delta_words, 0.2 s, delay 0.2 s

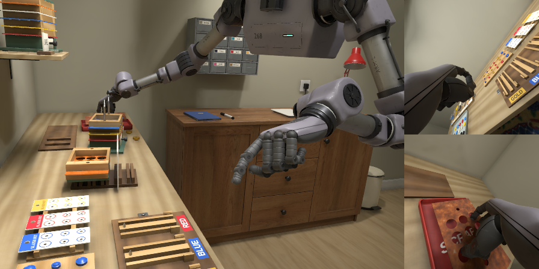R -456 351 1545, -2 100 2, -85 -3 53, 32, tips 14 13 124, 23 77 125, 5 44 63, -12 42 56, -28 39 52. L 126 211 477, -17 85 -49, 88 36 32, 0, tips 32 -78 94, 26 -110 121, 5 -40 64, -11 -38 59, -27 -36 54. Base. Camera 396, 1 26 97, 100 -5 0

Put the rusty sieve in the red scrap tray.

R down 27 tipnear 1 cw 1 close 14t502508500i500492500m500500500r500501500l500501499 L right 0t500500500i500501500m500500501r500500500l500500500 B500500500
